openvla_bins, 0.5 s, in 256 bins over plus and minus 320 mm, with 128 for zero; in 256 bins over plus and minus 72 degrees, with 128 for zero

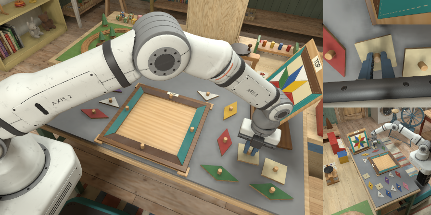R 297 146 754, -1 69 72, 90 32 -30, 13. Camera 680, 1 -69 -72

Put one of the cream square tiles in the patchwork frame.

125 120 120 128 128 128 16
